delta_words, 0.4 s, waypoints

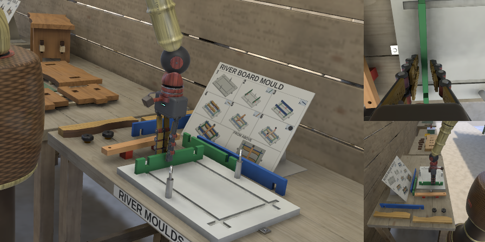R 11 558 1340, 0 100 -1, 63 -1 -77, 23. Base. Camera 1464, 3 32 95, 99 -10 0

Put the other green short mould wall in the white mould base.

R right 7 up 36 away 6 ccw 5 close 5 B500500500
